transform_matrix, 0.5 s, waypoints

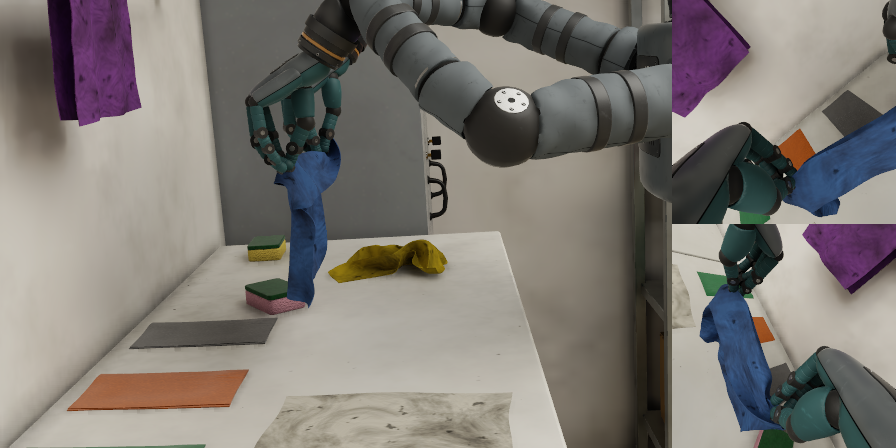R 563 -68 265, 0 0 -100, 81 59 0, 0, tips 15 37 124, 21 51 126, 2 50 125, -12 47 122, -28 49 109. L 576 119 267, 1 0 -100, -100 6 -1, 0, tips 16 -44 122, 22 -53 126, 5 -43 122, -12 -47 122, -28 -49 109. Camera 380 1201 401, 13 -97 -19, -99 -11 -8
right matrix: -0.590 0.807 0.004 0.563 0.807 0.590 -0.003 -0.068 -0.005 0.001 -1.000 0.265; gripper: 0.000; thumb: 0.015 0.037 0.124; index: 0.021 0.051 0.126; middle: 0.002 0.050 0.125; ring: -0.012 0.047 0.122; little: -0.028 0.049 0.109
left matrix: -0.056 -0.998 0.007 0.576 -0.998 0.056 0.005 0.119 -0.005 -0.007 -1.000 0.267; gripper: 0.000; thumb: 0.016 -0.044 0.122; index: 0.022 -0.053 0.126; middle: 0.005 -0.043 0.122; ring: -0.012 -0.047 0.122; little: -0.028 -0.049 0.109

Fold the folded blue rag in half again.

right matrix: -0.590 0.807 0.004 0.563 0.807 0.591 -0.004 -0.068 -0.005 0.001 -1.000 0.265; thumb: 0.021 0.080 0.099; index: 0.019 0.024 0.112; middle: 0.005 0.039 0.119
left matrix: -0.055 -0.998 0.008 0.577 -0.998 0.055 0.004 0.119 -0.005 -0.007 -1.000 0.267; thumb: 0.021 -0.079 0.100; index: 0.018 -0.026 0.112; middle: 0.005 -0.038 0.118; ring: -0.012 -0.046 0.122
